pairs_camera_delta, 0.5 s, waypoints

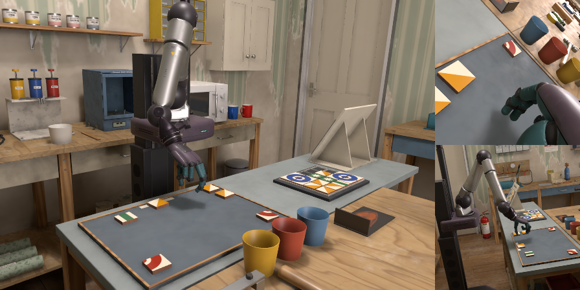R -85 124 1093, -3 97 24, 82 16 -54, 55, tips 15 12 124, 24 82 125, 7 82 126, -10 40 66, -21 39 60. Base. Camera 1311, 3 -97 -24

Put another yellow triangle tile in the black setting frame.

position x=-94 y=+26 z=-37 rotation rx=-0.3 ry=+8.2 rz=+1.6 grip=+1 thumb thumb_x=-1 thumb_y=+0 thumb_z=+0 index index_x=+0 index_y=+1 index_z=+0 middle middle_x=+0 middle_y=+0 middle_z=+0 ring ring_x=+0 ring_y=+0 ring_z=+0 little little_x=+0 little_y=+0 little_z=+0 | base forward=+0 left=+1 turn_left=+0.0
